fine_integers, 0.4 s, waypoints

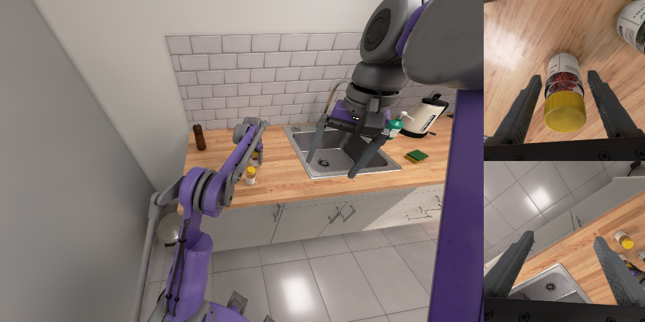R 350 0 1304, 0 0 -100, 0 100 0, 80. L 607 304 954, 17 -3 -99, 21 98 0, 61. Camera 28 42 1569, 61 36 -71, 52 -86 0
35000,2,130433,10,31413,-2,8000,60696,30431,95409,3139,29545,-236,6105

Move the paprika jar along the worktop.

35003,2,130433,9,31413,-1,8000,60697,30433,95763,3138,29548,-239,3265
